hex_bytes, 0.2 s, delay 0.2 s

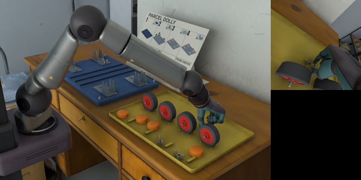R 252 632 987, 0 100 0, 82 0 57, 4, tips 15 33 125, 16 61 126, 6 43 74, -10 40 66, -22 39 59. Base. Camera 661, 0 44 90, 100 0 0

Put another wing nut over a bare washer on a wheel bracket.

800802805800800800FFF7FF8588008007B4800800800800800800800800800800800800800
